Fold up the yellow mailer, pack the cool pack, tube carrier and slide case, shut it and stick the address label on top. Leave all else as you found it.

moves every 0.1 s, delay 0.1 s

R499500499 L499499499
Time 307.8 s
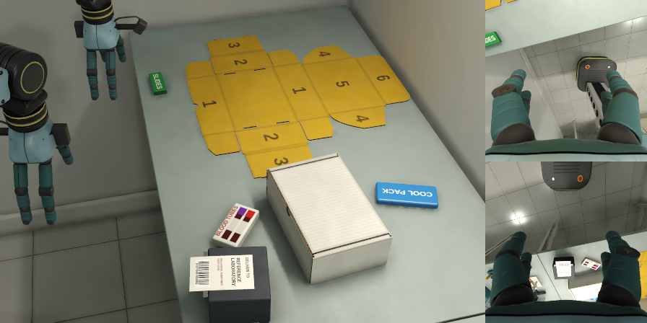C542 R419678432500600500500500600111t519434631i519566631m481566631r481434631e382609367 L427690525500600500501500400112t519566631i519434631m481434631r481566631e358645556

R499497499 L499496499
R499490499e501491500 L499490499e500490500
R499481499e500482500 L499481499e500481500
R499472499e500475500 L499472499e500474500
R498470499e500474500 L498469499e500472499
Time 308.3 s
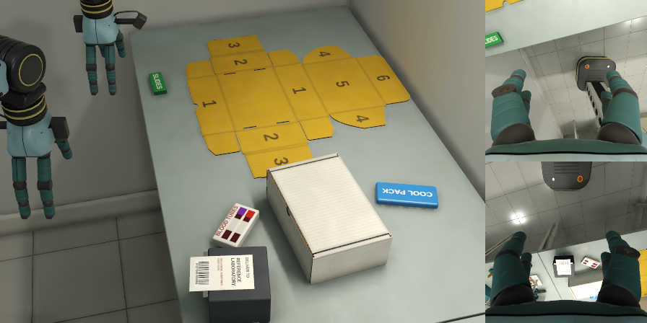C542 R419674432500600500500500600111t519434631i519566631m481566631r481434631e382606367 L427686525500600500501500400112t519566631i519434631m481434631r481566631e358642556

R499470499e500474500 L498470499e500472499
R499472499e500474500 L499472499e500473499
R499477499e501475501 L499477499e501475500
R499485499e502479501 L499484499e501481501
hold
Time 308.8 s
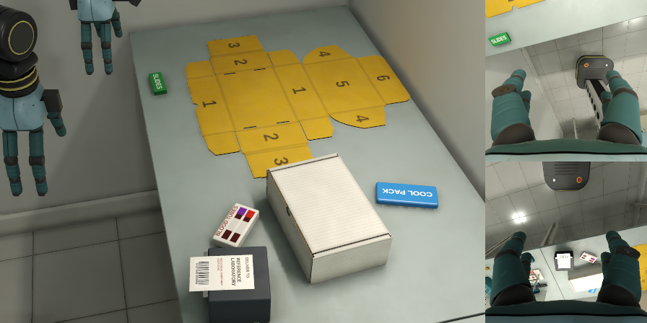C542 R419662432500600500500500600111t519434631i519566631m481566631r481434631e382595367 L427674525500600500501500400112t519566631i519434631m481434631r481566631e358631556

hold
hold
hold
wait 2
B504506502
B510516505
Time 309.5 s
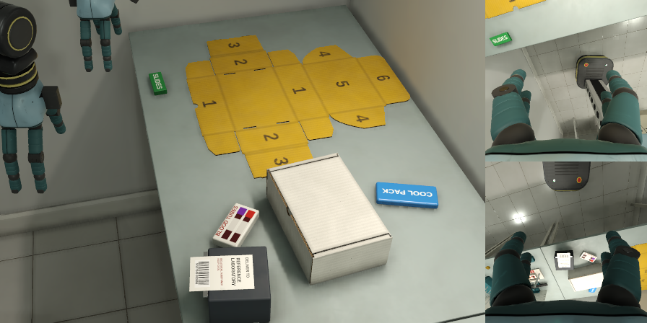C542 R419661432500600500500500600111t519434631i519566631m481566631r481434631e382592367 L427673525500600500501500400112t519566631i519434631m481434631r481566631e358628556

B517527508
B523536510
B528544513
B532550515
B534554516
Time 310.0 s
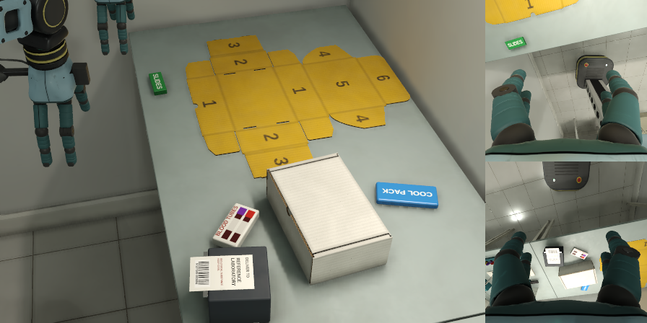C542 R431661453500600500496500600111t519434631i519566631m481566631r481434631e398592390 L434673546500600500504500400112t519566631i519434631m481434631r481566631e365628578

R498499499 B535556516
B534555516
B532551515
B529546514
B524539512
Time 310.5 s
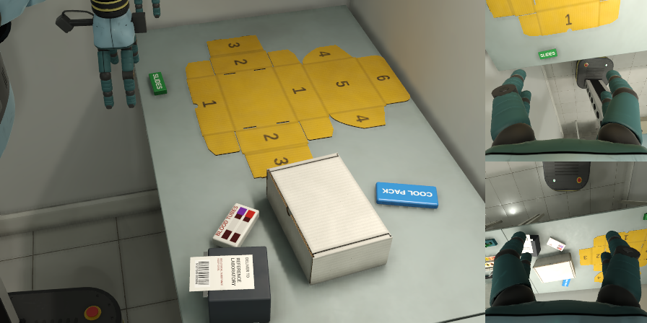C542 R447661488500600500490500600111t519434631i519566631m481566631r481434631e417591422 L445673582500600500510500401112t519566631i519434631m481434631r481566631e374628608

B519530509
B513519506
B506509503
hold
hold
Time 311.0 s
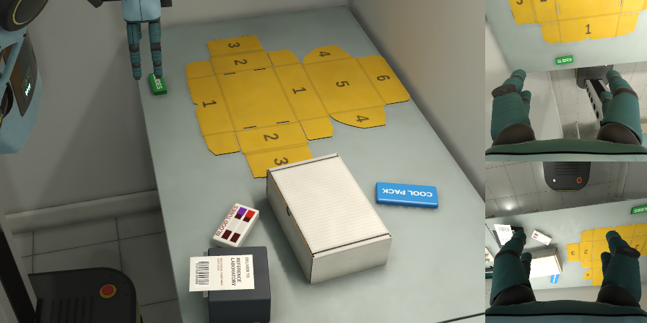C542 R453661503500600500488500599111t519434631i519566631m481566631r481434631e423591432 L449673596500600500513500401112t519566631i519434631m481434631r481566631e376628618

hold
hold
hold
hold
hold
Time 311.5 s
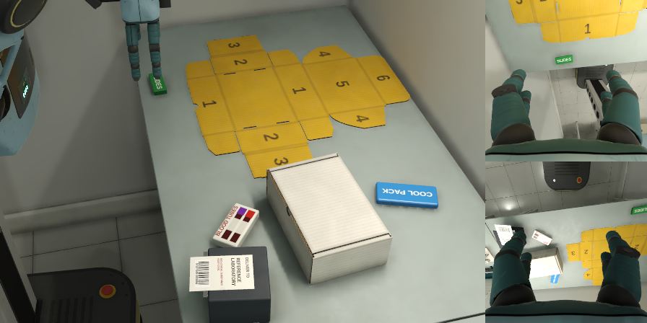C542 R452661502500600500488500599111t519434631i519566631m481566631r481434631e423592433 L448673596500600500513500401112t519566631i519434631m481434631r481566631e376628618

hold
L497507498500503500500t500490500i500510500m500510500r500490500
L496518500500508500500t500488500i500512500m500512500r500488500
L494533500500517500500t500489500i500512500m500512500r500488500
L492544500500526500500t500489500i500511500m500511500r500489500
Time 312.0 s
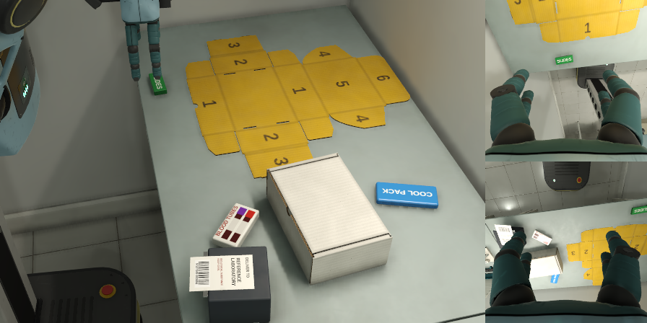C542 R452661502500600500488500599111t519434631i519566631m481566631r481434631e423592433 L448676596500600500507500400098t519556631i519443631m481443631r481557631e375633620

L490552500500536500500t500489500i500511500m500511500r500489500
L489555499500544499500t500489500i500511500m500511500r500489500
L489556499500549499500t500489500i500511500m500511500r500489500e495586500
L490556499500550499500t500490500i500511500m500511500r500489500e492572493
L489556500501549500500t500497500i500505500m500505500r500495500
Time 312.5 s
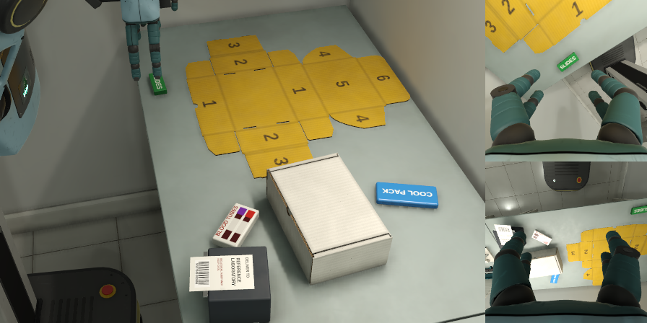C542 R452661502500600500488500599111t519434631i519566631m481566631r481434631e423592433 L444697596500600499456499410070t519542631i519456631m481456631r481544631e374658622

L488556499501548500500t500486498i500521497m500521497r500479497
L488554499501543500500t500496499i500505499m500505499r500495499
L489551500501537500500t500484497i500523495m500523495r500477495
L491541500501526499500t500504501i500494501m500494501r500506501
L494530500500516499500i500493501r500507501
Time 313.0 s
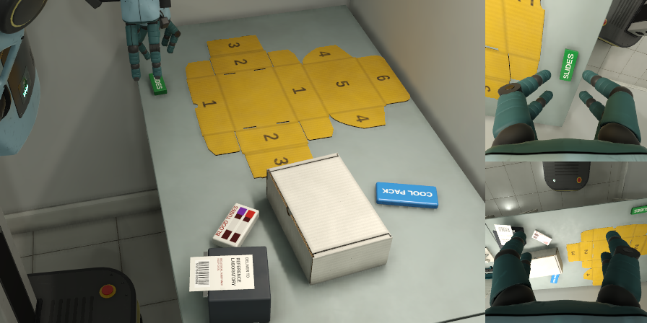C542 R452661502500600500488500599111t519434631i519566631m481566631r481434631e423592433 L440724596500600500407500462036t519527630i519475629m481475629r481525629e366675618

L496517499500508500500
Lt500504500
hold
hold
hold
hold
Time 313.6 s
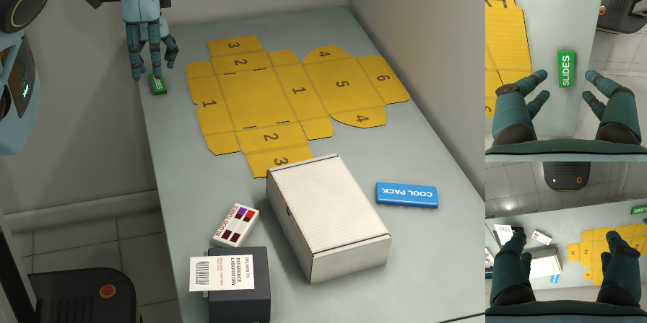C542 R452661502500600500488500599111t519434631i519566631m481566631r481434631e423592433 L439730596500600500404500472054t519535631i519465631m481465631r481535631e365676617

hold
hold
L498498498
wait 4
L500508500500499499500
L499518500500498499500
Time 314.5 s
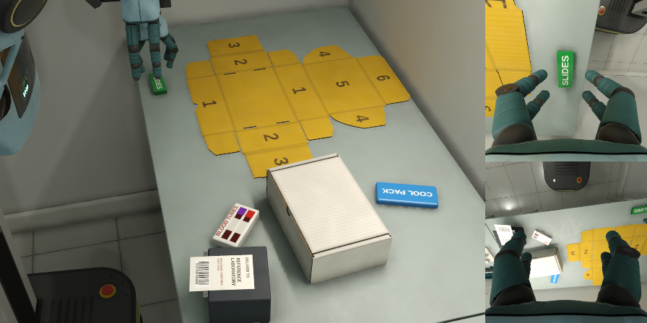C542 R452661502500600500488500599111t519434631i519566631m481566631r481434631e423592433 L438730596500600500404500472054t519535631i519465631m481465631r481535631e365676617

L499529500500497500500
L499534500500497500500
L499532500
L499526499
L499516499
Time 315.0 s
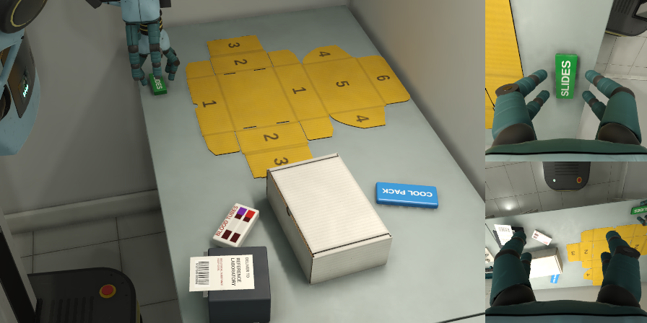C542 R452661502500600500488500599111t519434631i519566631m481566631r481434631e423592433 L438742597500600499405500468054t519535631i519465631m481465631r481535631e365679616

hold
hold
L499500499
hold
Lt500494500i500506500m500506500r500494500
Lt500488500i500512500m500512500r500488500
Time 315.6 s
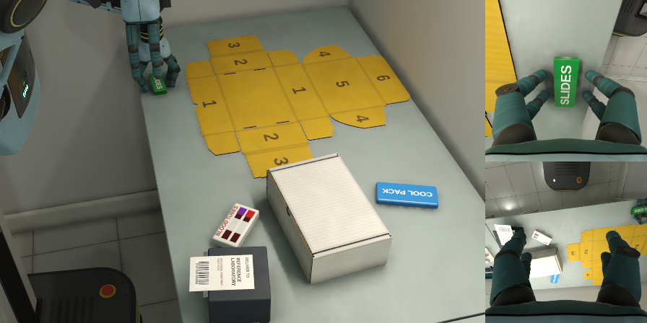C542 R452661502500600500488500599111t519434631i519566631m481566631r481434631e423592433 L438745596500600500405500468054t519535631i519465631m481465631r481535631e365680615

Lt500488500i500512500
Lt500489500i500512500m500512500r500488500
Lt500498499i500504499m500505499r500496499
Lt500495499i500509498m500509498r500492498
Lt500491497i500514495m500513496r500489496
Lt500490497i500515495m500514496r500488496
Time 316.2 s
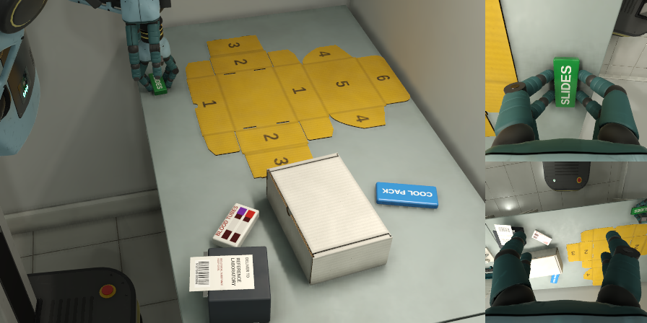C542 R452661502500600500488500599111t519434631i519566631m481566631r481434631e423592433 L439745596500600500405500468030t519523631i519477631m481476631r481523631e365680615

L499499499
L499494499
L499486499r500489497
L499476499
L499470499
L499471499
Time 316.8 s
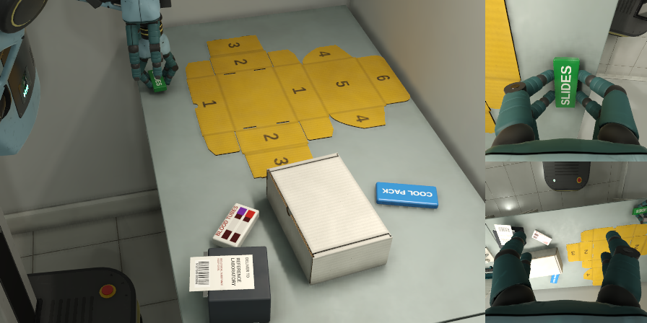C542 R452661502500600500488500599111t519434631i519566631m481566631r481434631e423592433 L438741596500600500405500468029t519522630i519477631m481477631r481522630e365679616

L499476499
L499485500
L499492500
hold
hold
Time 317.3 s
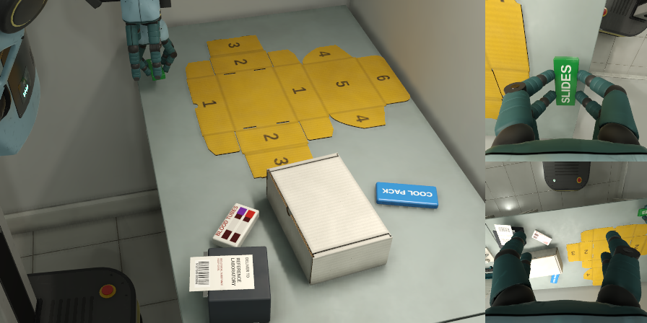C542 R452661502500600500488500599111t519434631i519566631m481566631r481434631e423592433 L438733597500600500405500468029t519522630i519477631m481478630r481521630e364677617

Lm500503499
L499499500500501500500
L499499509500509500500
L499499520500518500500
L498500532500528500500
L498499541501534500500
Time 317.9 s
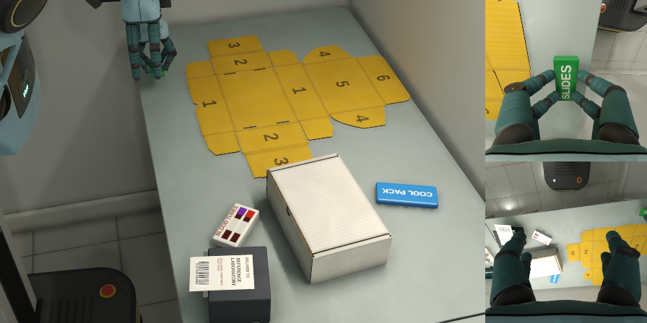C542 R452661502500600500488500599111t519434631i519566631m481566631r481434631e423592433 L438732599500600499403500477029t519522630i519477631m481483629r481516629e364676617

L498499547501539500500
L498499550501542500500
L498499551501543500500
L498499552501544500500
L498499552501544500500
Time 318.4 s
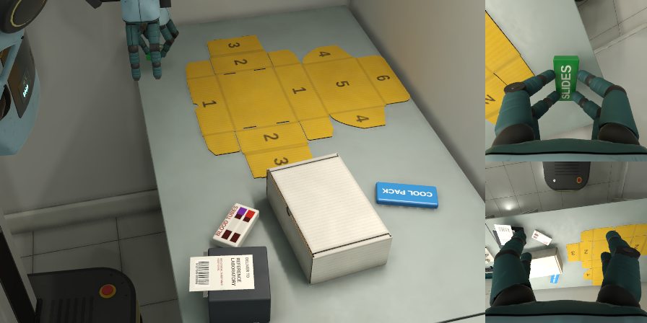C542 R452661502500600500488500599111t519434631i519566631m481566631r481434631e423592433 L438733622500600499408500540029t519522630i519477631m481483629r481516629e361673617

L498499552501544499500
L498499552501544499500e510483507
L498500551501543500500
L498506547501540500500
L499514540501535500500
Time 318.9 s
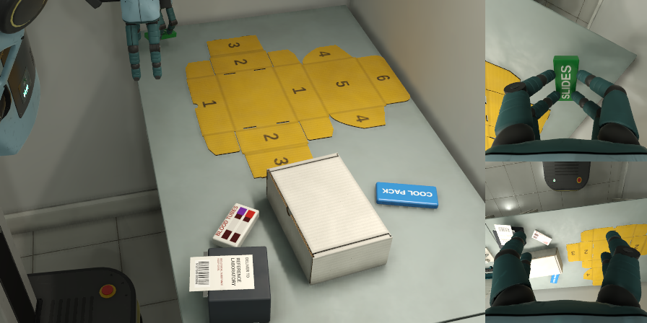C542 R452661502500600500488500599111t519434631i519566631m481566631r481434631e423592432 L437733642500600499447501585029t519522630i519477631m481483629r481516629e365668620

L499523527501524499500e523475506
L498527515m500502500r500494498
L497525506502503499500
L498519501
L499511499m500507497r500495498
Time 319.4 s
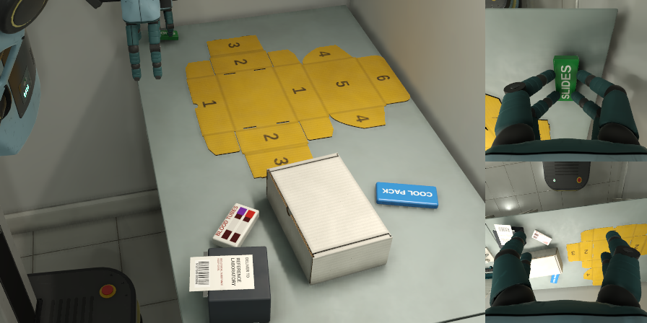C542 R452661502500600500488500599111t519434631i519566631m481566631r481434631e423592432 L437742654500600499477501597023t519520630i519480630m481483629r481515629e372662622

Lt500498500i500507498
Lm500506498
L498510500
hold
hold
Le503497501
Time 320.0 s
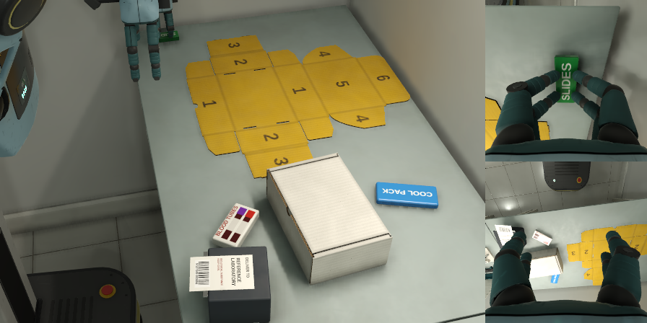C542 R452661501500600500488500599111t519434631i519566631m481566631r481434631e423592433 L437743654500600500477500597017t519517629i519484628m481483629r481516629e372664621

Le505490502
Le505489502
Le504491501
hold
Le504497501
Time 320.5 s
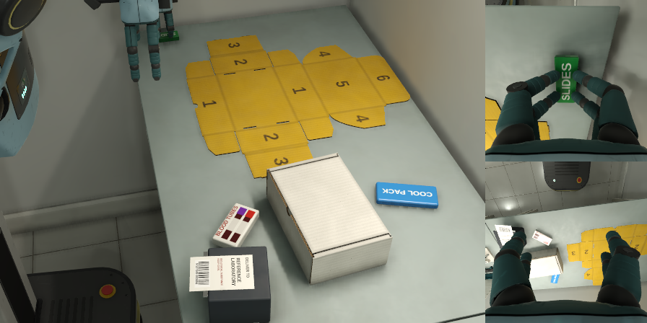C542 R452661501500600500488500599111t519434631i519566631m481566631r481434631e423591433 L437743654500600500477500597017t519517629i519484628m481484629r481516629e374659622

hold
hold
Le502502500
Le502502500
Le502502500
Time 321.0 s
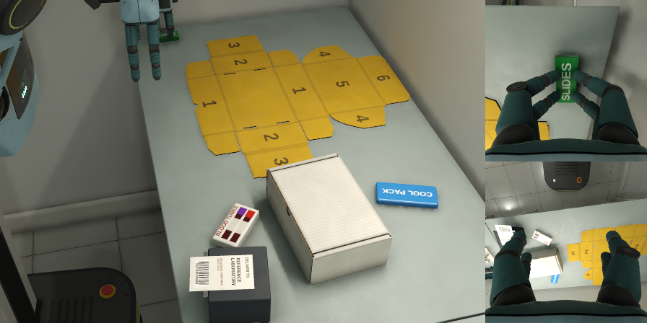C542 R452661501500600500488500599111t519434631i519566631m481566631r481434631e423591433 L437743654500600500477500597017t519517629i519484628m481483629r481516629e375657622

R501502502 L498509500t500498500m500505499r500495499e501502501
R505510504500499499500 L498504500t500503501i500500501m500499500r500501500e500499501
R510520506500498499500 L498497500t500512502i500489502m500489502r500511502e498496500
R514529507500497498500 L498488500t500517502i500483502m500483502r500517502
R516535506501496497500 L498476499t500517502i500481502m500482502r500517502
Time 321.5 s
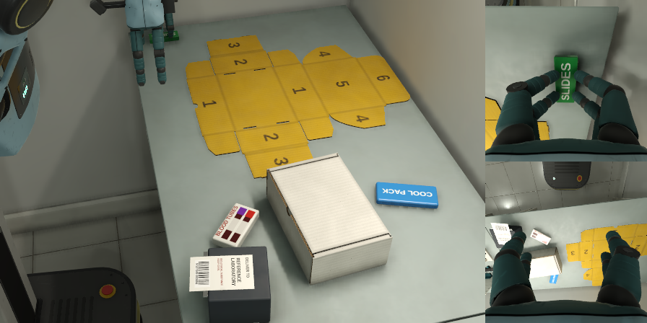C542 R455667503501600500486500599111t519434631i519566631m481566631r481434631e426593435 L437742654500600500477500597032t519526630i519477630m481477630r481523630e374656622

R518539504501495496500e510505508 L499459498500500500500t500509501r500511501e489487500
R519543503502495496500e518512516 L501449493t500503500i500494500m500495500
R521545505501495496500 L507449480i500499500m500499500
R522546507501495496500 L514458466499501501500
R522546508501494496500 L521475452
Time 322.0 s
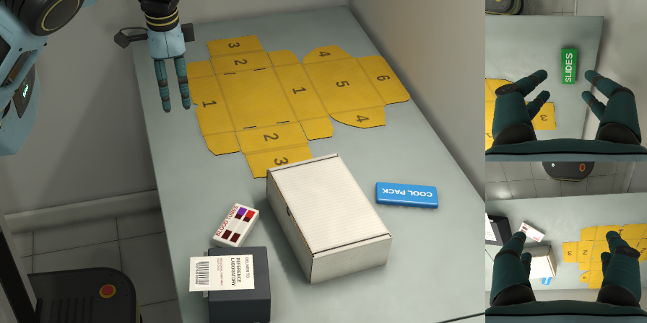C542 R463683506505600501480500598111t519434631i519566631m481566631r481434631e431597440 L438725651500600500477500597053t519534631i519465631m481466631r481534631e370651622

R522546507501494496500 L525486445498502502500
R522546506501495496500 L527493440
R522545506502495496500 L527495438498502501500
R520542506502495496500 L527496438498502501500
R518538506502496496500 L527496439498502501500
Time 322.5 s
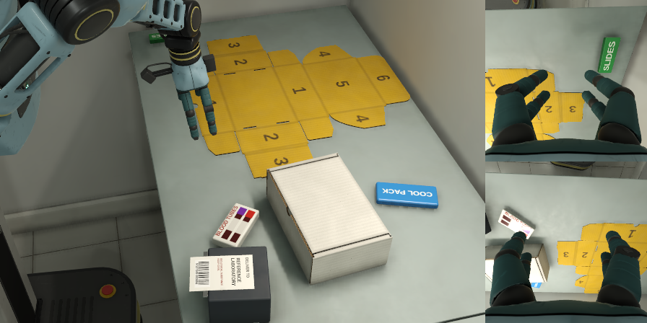C542 R474703509509600503472500596111t519434631i519566631m481566631r481434631e440606448 L449720627498600499479501598052t519534631i519466631m481466631r481534631e374653622

R515533505501496497500 L527496439498502501500
R513527504501497497500 L527496439498502500500
R507517502 L527496439498502500500
R503507500 L527496439498502501500e540516490
L527496439498502501500e545514486
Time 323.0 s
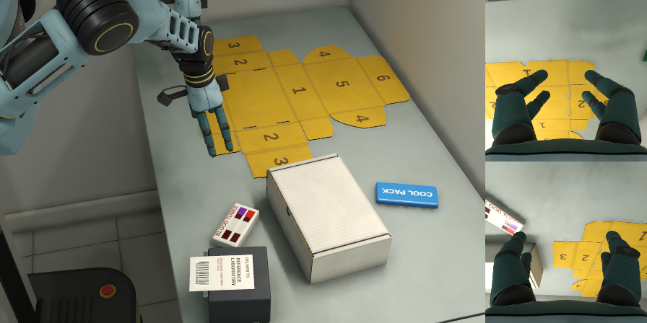C542 R480715512513599505467500594111t519434631i519566631m481566631r481434631e445614455 L463718598497600496483503598052t519534631i519466631m481466631r481534631e391662620

L527495439498502501500e546511483
L527495439
L527496439498502500500
L527496439498502500500
R499500499 L526496440498502500500
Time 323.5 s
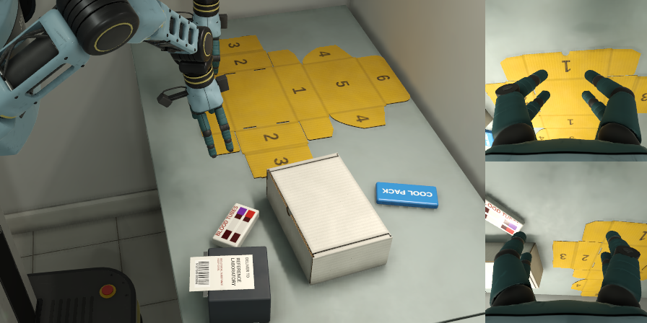C542 R480715512513599505467500594111t519434631i519566631m481566631r481434631e445614455 L475717572495600494485505599052t519534631i519466631m481466631r481534631e411667611

L523496446
L520496453499501500500
L518496459499501500500
L515497464499501500500
L509498476499501500500
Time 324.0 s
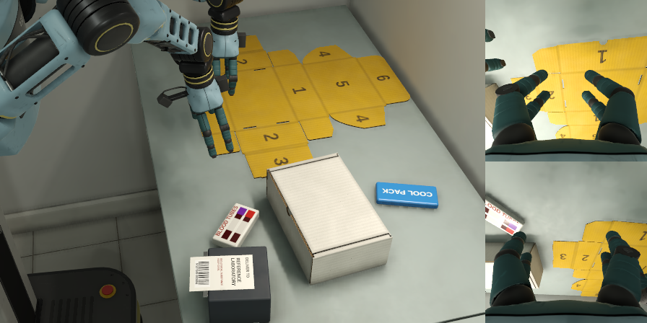C542 R480716512513599505467500594111t519434631i519566631m481566631r481434631e445614455 L485715551494600493487507599052t519534631i519466631m481466631r481534631e425669598

L504499488
hold
hold
hold
hold
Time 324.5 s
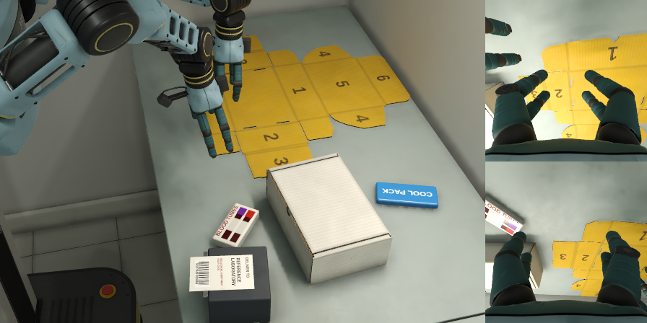C542 R480716512513599505467500594111t519434631i519566631m481566631r481434631e445614455 L486715549494599492488507599052t519534631i519466631m481466631r481534631e427669596

hold
R499499498
hold
R499499498
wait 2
B501501500
B506506502
B514515506
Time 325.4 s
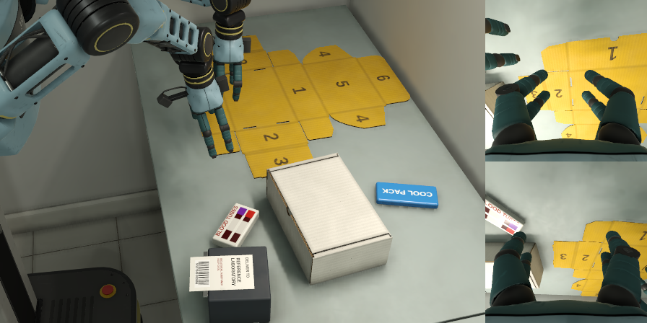C542 R480715512513599505467500594111t519434631i519566631m481566631r481434631e445614455 L486715549494599492487507599052t519534631i519466631m481466631r481534631e427669596

B524525510
B532534513
B538541515
R499500502 B542545517
B543546517
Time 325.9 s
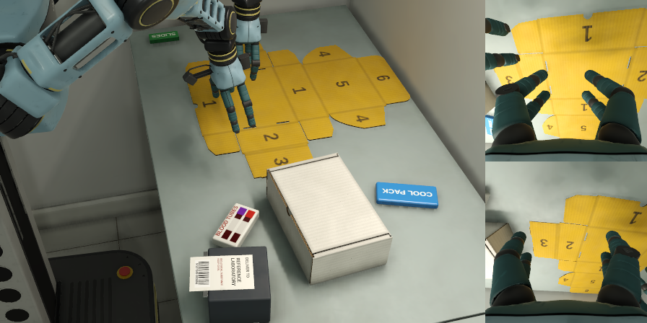C542 R492716535513599505463500593111t519434631i519566631m481566631r481434631e458615473 L497716572494599492483507598052t519534631i519466631m481466631r481534631e435669614

B542544517
B538540515
L498498497 B532534513
B524526510
B515516507
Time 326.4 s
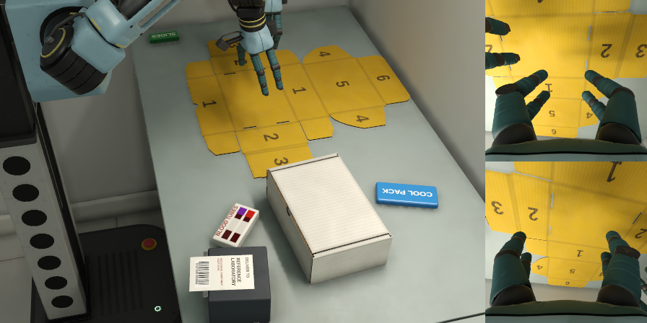C542 R507716566512599506458500591111t519434631i519566631m481566631r481434631e476614504 L510716604494599491478508597052t519534631i519466631m481466631r481534631e445669643

hold
hold
hold
hold
hold
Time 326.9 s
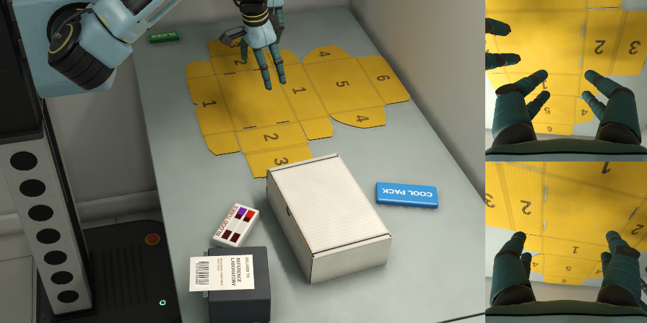C542 R507715569513599506457500590111t519434631i519566631m481566631r481434631e479614509 L510715606495600492477507597052t519534631i519466631m481466631r481534631e446669648

hold
hold
hold
hold
hold
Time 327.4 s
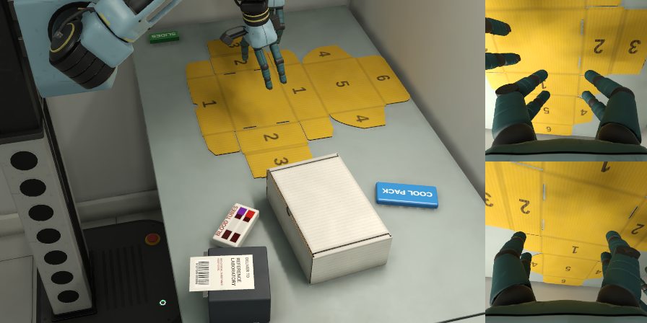C542 R508715570513599506457500590111t519434631i519566631m481566631r481434631e479614509 L510715607495599491477507597052t519534631i519466631m481466631r481534631e446669648

hold
hold
Lt500505502i500495502m500495502r500506502
Lt500516503i500484503m500484503r500516503
Lt500526501i500474501m500474501r500526501
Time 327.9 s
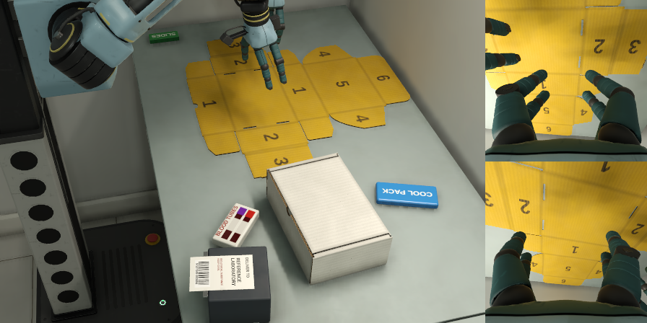C542 R508715570513599506457500590111t519434631i519566631m481566631r481434631e479614509 L510715607495599491477507597062t519540633i519461632m481461632r481539633e446669648

Lt500526499i500473499m500473499r500527499
Lt500518497
hold
hold
Li500498499r500501499
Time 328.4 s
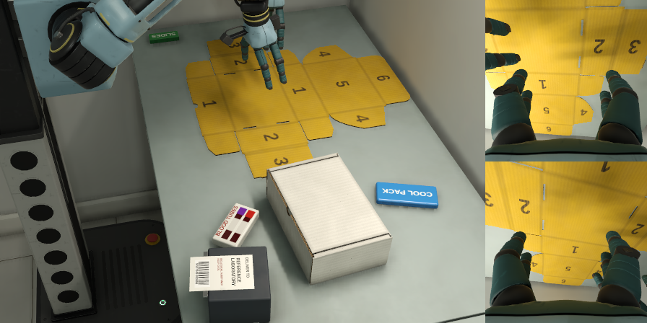C542 R508715570513599506457500590111t519434631i519566631m481566631r481434631e479614509 L510715607495599491477507597112t519566631i519434631m481435632r481566631e446669648

hold
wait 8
R499508498 Lt500492500i500507500m500506499r500493500
R499518497 Lt500487500i500512500m500511499r500488500
R499533497 Lt500488500i500512500m500511500r500488500
R499543498e513529509 L499500500t500488500i500511500m500511500r500489500
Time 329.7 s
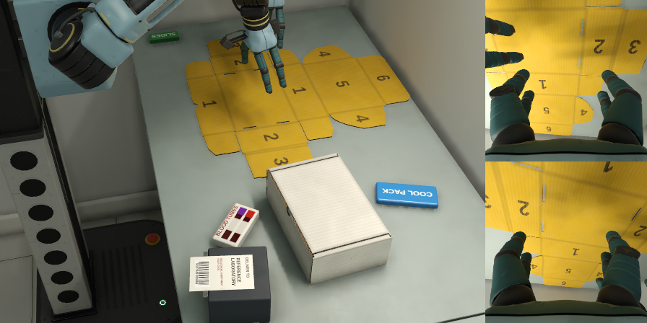C542 R508719569512599506457500590111t519434631i519566631m481566631r481434631e480615510 L510715607495599491477507597099t519557631i519442631m481442631r481558631e446669648

R500547500e518538506 L500505504t500488498i500511500m500512500r500489500
R500545501e519541502 L500512507t500488493i500511497m500511498r500489496
R500536501e516536499 L499523505t500486486i500511492m500511492r500489491
R499527500e512529498 L498531501t500484483i500513486m500513486r500486485
R499519499e509522496 L498530496t500491490i500516483m500516483r500485484
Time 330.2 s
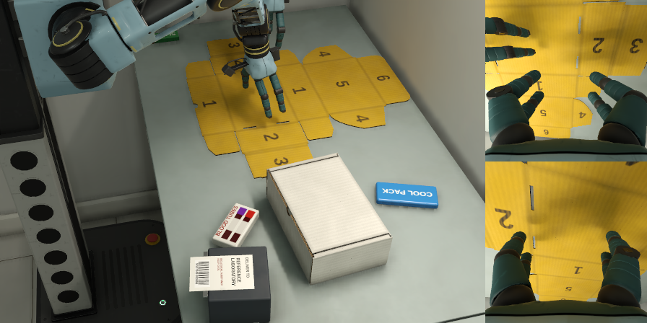C542 R508738570512599506457500590111t519434631i519566631m481566631r481434631e486629513 L511721609494599491477507597064t519537622i519458627m481458628r481542627e445671649

R499516499e506518498 L499523493t500494494i500510489m500510489r500494493
R500515499e505517499 L500513493t500498498r500494494
R500514499e504516499 L500506496t500499499i500499500m500499500r500499500
R499509499 Lt500496498i500503500m500503500r500495498
Lt500499499i500502499m500502499r500499499
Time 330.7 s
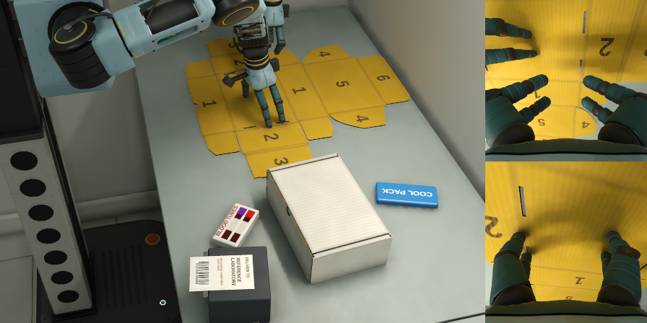C542 R508744570512599506457500590111t518433631i519566631m481566631r481434631e489638512 L510729608495599491477507597043t519528613i519469615m481469615r481530615e445674647

Lt500497499i500506498m500506498r500496499
Lt500501500i500501497m500501497r500499497
Li500500498r500500498
Rt500501501
Rt500502501
B497500500
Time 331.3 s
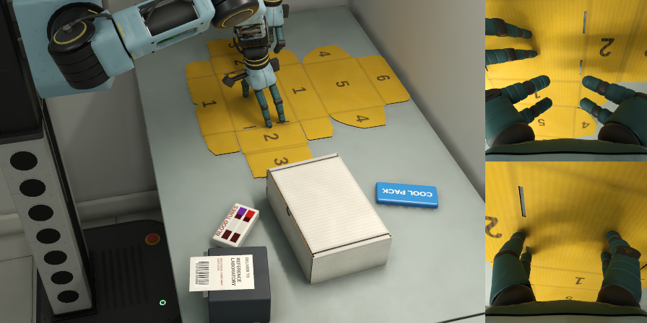C542 R508744570512599506457500590111t518433631i519566631m481566631r481434631e489638512 L510729608495599491477507597039t519528612i519472612m481472612r481528612e445674647

B488499500
Rt501502501 B475498500
R494504497t502503501 B462497500
L495496498501500499500 B451496501
Rt502505502i500496502 B443496501
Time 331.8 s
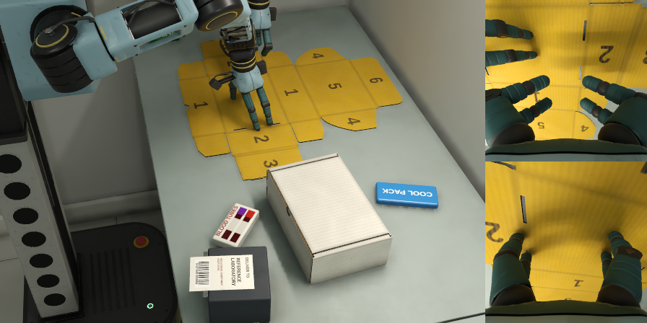C542 R495745566512599506457500590111t518432630i519569630m481566631r481434631e475638507 L496729603495599491477507597039t519528612i519472612m481472612r481528612e431674643

Rt502505502i500495502 B438496501
Rt502505502 B436495500
Rt502506502i500494503 B437495500
B441495500
Rt501506502i500493503 B448496501
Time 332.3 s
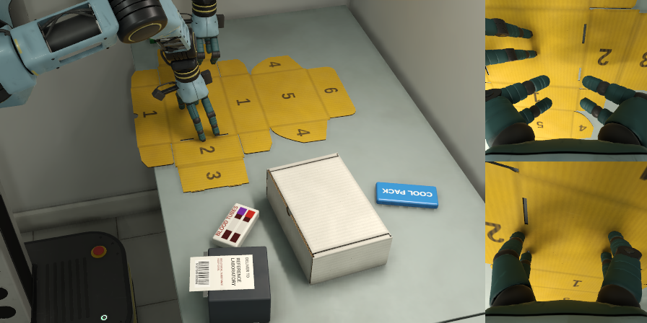C542 R465745556513599506457500590111t519433631i519569630m481566631r481434631e449638499 L467728594495600492477507597039t519528612i519472612m481472612r481528612e405674635

B457497501
Rt501505502i500493502 B468498500
Ri500493502 B480498500
B492497500
Ri500493503 B499488500
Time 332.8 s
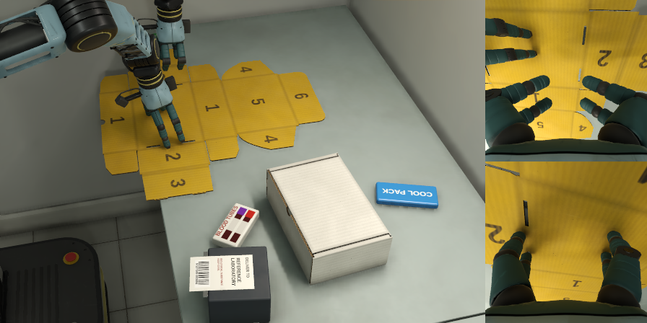C542 R448744551513599506457500590111t519433631i519567631m481566631r481434631e430639493 L450728589495600492477507597039t519528612i519472612m481472612r481528612e385674628

B501472500
Ri500492503 B501458500
Rt500502501 B500453500
Rt500501501i500490504 B500457500
Ri500491503 B500470500
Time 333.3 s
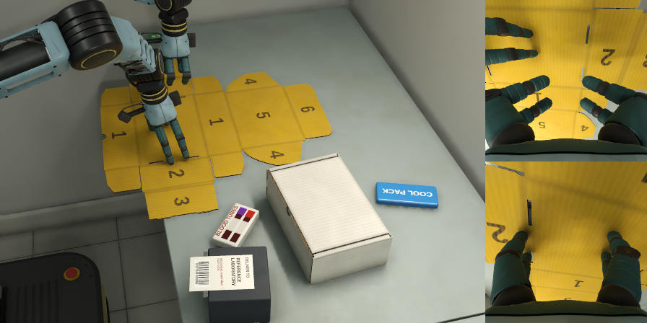C542 R452744533513599505457501590111t519437632i519567631m481566631r481434631e433638478 L455728571495600492477506597040t519528612i519472612m481472612r481528612e389674613

Rt500500501
Rt500501500
Rt500501500
Rt500502500
R500505498500500499500i500496501
